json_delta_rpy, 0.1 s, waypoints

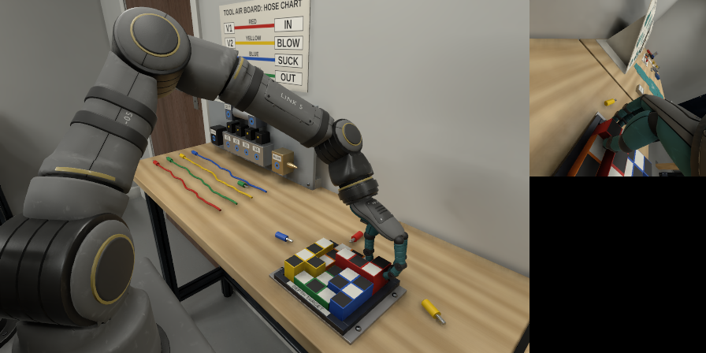R 468 -107 52, -5 -1 -100, -5 -100 1, 25, tips 10 21 106, 18 58 107, 4 59 108. Base. Camera 67 -313 407, 56 72 -42, 78 -62 -3

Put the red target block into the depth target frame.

{"arm": {"position": {"x": 0.2, "y": -0.3, "z": 3.4}, "rotation": {"roll": 0.3, "pitch": -0.4, "yaw": 0.6}, "grip": 0.43, "thumb": {"thumb_x": 1.5, "thumb_y": -6.6, "thumb_z": -0.9}, "index": {"index_x": 0.0, "index_y": 6.5, "index_z": -1.0}, "middle": {"middle_x": 0.0, "middle_y": 6.5, "middle_z": -1.5}}, "base": {"forward": 0.1, "left": 0.0, "turn_left": 0.0}}
